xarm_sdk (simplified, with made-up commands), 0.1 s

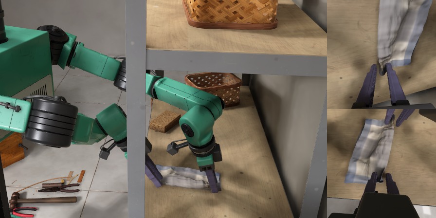R 431 142 600, 49 20 -85, 29 -95 -6, 21. L 588 168 608, 21 27 -94, -31 93 20, 22. Camera 768 -787 1312, -30 85 -44, 94 34 3
right.set_servo_cartesian([431.3, 141.9, 599.7, -176.0, -31.9, 15.0])
right.set_gripper_position(220)
left.set_servo_cartesian([588.0, 168.5, 607.6, 168.1, 16.1, -164.8])
left.set_gripper_position(234)

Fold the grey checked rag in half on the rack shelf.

right.set_servo_cartesian([432.0, 141.5, 599.9, -175.9, -31.9, 15.0])
right.set_gripper_position(235)
left.set_servo_cartesian([587.6, 168.8, 607.5, 167.9, 16.0, -164.9])
